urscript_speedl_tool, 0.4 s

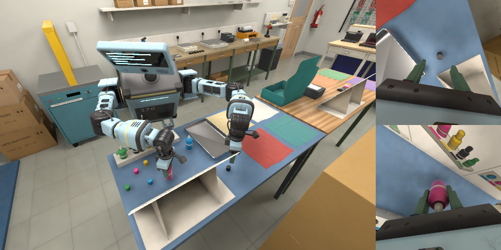R -100 676 483, -1 100 0, -23 0 -97, 39. L 211 633 544, 0 100 0, -21 0 -98, 60. Base. Camera 740, 0 63 78, 100 1 0

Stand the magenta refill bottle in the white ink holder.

speedl(in_tool([-0.034, -0.089, -0.083, 0.00, 0.00, 0.00]), a=5) # right
rq_move(178) # right
speedl(in_tool([0.000, 0.000, 0.000, 0.00, 0.00, 0.00]), a=5) # left
rq_move(115) # left
set_base([0.000, 0.000, 0.000])
